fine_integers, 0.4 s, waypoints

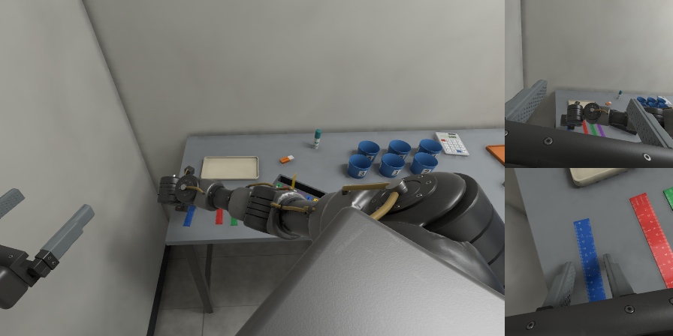R 668 -349 26, 30 -40 -87, -79 -61 0, 40. L 473 -33 478, 48 -87 -7, -88 -48 0, 110. Camera 106 -60 779, 48 -53 -70, -74 -68 0
66803,-34860,2636,25386,-12526,6774,3981,47286,-3293,47834,16321,-9670,15212,11000

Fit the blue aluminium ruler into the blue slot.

66748,-34835,1301,25464,-12426,6801,3581,47256,-3317,47839,16317,-9669,15213,11000
